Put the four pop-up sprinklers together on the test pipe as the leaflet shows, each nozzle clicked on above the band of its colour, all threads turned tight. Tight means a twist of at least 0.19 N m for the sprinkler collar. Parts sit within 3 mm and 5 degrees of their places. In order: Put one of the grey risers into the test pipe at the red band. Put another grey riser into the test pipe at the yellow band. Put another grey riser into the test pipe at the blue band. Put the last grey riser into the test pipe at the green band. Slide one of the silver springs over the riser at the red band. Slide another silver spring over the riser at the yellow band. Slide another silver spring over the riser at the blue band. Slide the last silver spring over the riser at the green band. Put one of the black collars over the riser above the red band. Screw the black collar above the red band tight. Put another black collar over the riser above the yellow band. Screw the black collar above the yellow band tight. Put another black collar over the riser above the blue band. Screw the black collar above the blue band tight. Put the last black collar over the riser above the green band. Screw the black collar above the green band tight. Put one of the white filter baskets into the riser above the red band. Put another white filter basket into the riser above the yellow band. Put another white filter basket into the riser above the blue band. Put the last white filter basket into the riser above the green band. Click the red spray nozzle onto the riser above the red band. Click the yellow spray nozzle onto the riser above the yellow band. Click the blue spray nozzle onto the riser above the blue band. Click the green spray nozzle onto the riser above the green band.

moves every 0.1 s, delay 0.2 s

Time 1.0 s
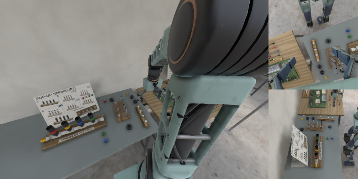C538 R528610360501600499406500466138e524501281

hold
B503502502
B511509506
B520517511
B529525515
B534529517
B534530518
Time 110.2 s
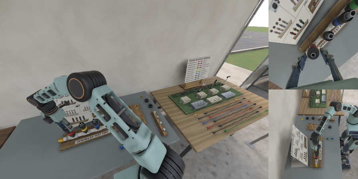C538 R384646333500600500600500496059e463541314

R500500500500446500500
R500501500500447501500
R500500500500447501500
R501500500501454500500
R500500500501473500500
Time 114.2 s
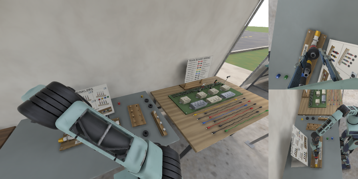C538 R384646333500600500434500575046e451540288

R499501500499553499500e491508485
R499501500499553499500
R499501500499554499500
R499501501499553499500
R499501501499537499500
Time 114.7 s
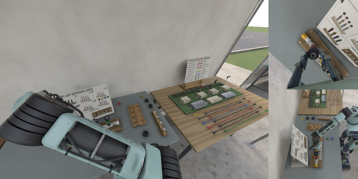C538 R384647333500600500519500598046e448542282

R499501500499515500500
hold
hold
R500501501500500501513
hold
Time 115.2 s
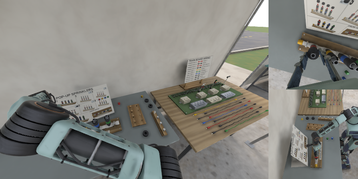C538 R384647333501600500560499580046e446545279

R500501500499499500500
R500500500
R500500500500493500500
R500500500500473500500
R500500500501454500500
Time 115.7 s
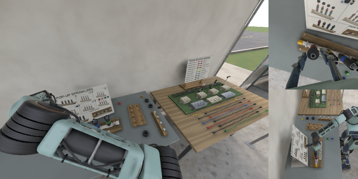C538 R384647333500600500556500583059e446545279

R500499500501448501500
R500499500500447501500
R500500500500446500500
R500500500501446500500
R500499500501446501500
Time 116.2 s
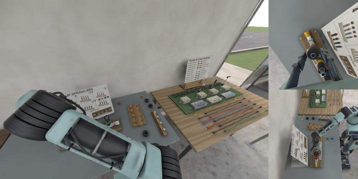C538 R384647333500600500465500594059e449542286

R500499500500446501500
R500500500500447500500
R500500500501446500500
R500500500501447500500
R500500500500447500500
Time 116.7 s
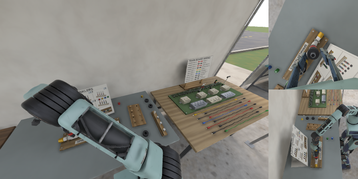C538 R384647333500600500402500518059e453539292

R500500500500447500500
R500500500500447500500
R500500499500447500500
R500500500500447500500
R501500500500446501500
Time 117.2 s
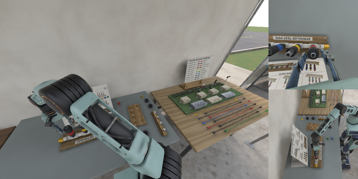C538 R384647333500600500433500425059e456539299

R500500500500446501500
R500500500501446500500
R500501500501447500500
R500500500500447500500
R500500500500446500500e504503509
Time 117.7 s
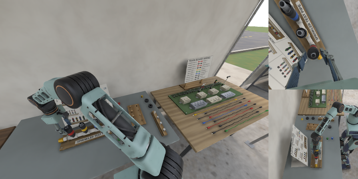C538 R384647333500600500529500404059e460540307

R500500500501447501500
R500500499501447501500
R500500500500447500500
R500500501500446500500
R500500500500447500500
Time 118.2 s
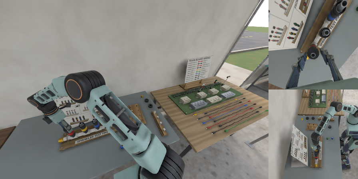C538 R384647333500600500597500476059e462541313

R500500500501447500500
R500501500501447500500
R501500500500447500500
R500500500500447501500
R500500500500453501500
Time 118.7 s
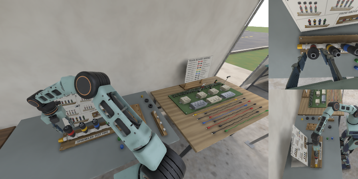C538 R384647333500600500571500570059e465545319

R500500500500474500500
hold
hold
hold
R500500500500500500477
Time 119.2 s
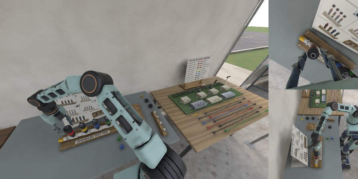C538 R384647333500600500534500594059e466546322

hold
hold
hold
hold
hold
R500500499500507500500
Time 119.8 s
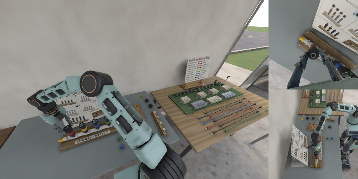C538 R384647333500600500534500594047e466546322

R500500499500527500500
R500500499500544500500
R500500499499551500500
R500500500499552500500
R500501499499552500500
